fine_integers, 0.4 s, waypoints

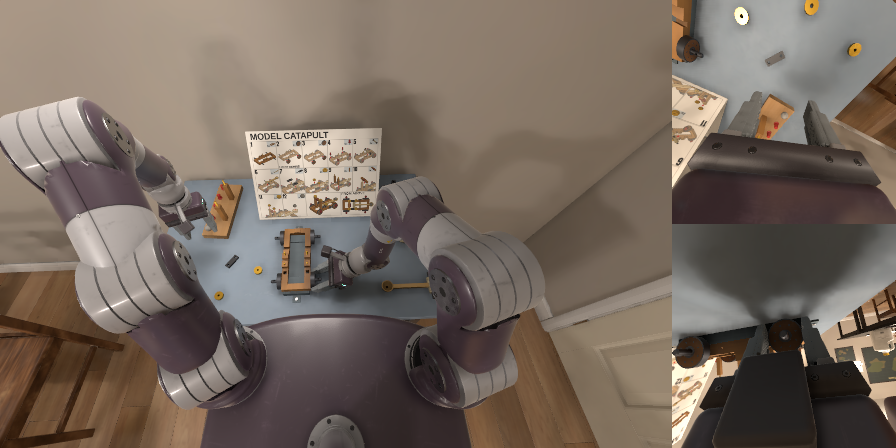R 310 58 26, -4 70 -71, -100 -4 1, 48. L 399 375 171, 0 -1 -100, -36 93 -1, 60. Base. Head 0 57. Camera 12 2 808, 54 0 -84, 0 -100 0
30974,5759,2572,-18040,17348,7555,4786,39933,37508,17058,5694,-30852,108,5954,0,0,0,4,10011

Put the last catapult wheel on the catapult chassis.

30953,5831,2591,-18048,17307,7469,5986,39935,37508,17054,5693,-30851,113,5954,0,0,0,7,10014
